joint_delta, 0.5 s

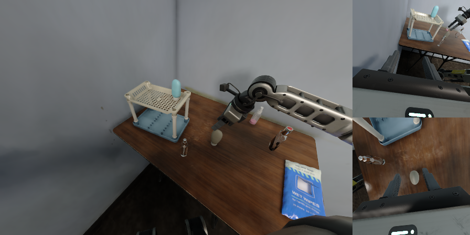R joints 42 67 -43 117 -103 75 -2, 431 -257 141, 28 28 -92, 69 -72 -1, 55. L joints 44 120 -75 103 7 60 68, 324 447 262, 62 -69 -38, -74 -67 0, 60. Torso joints 378. Base. Head -11 43. Camera 121 -16 505, 71 -14 -69, -19 -98 0

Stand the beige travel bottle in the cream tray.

R451545499512506442470500 L500500500501500499500500 B500500500 E501500
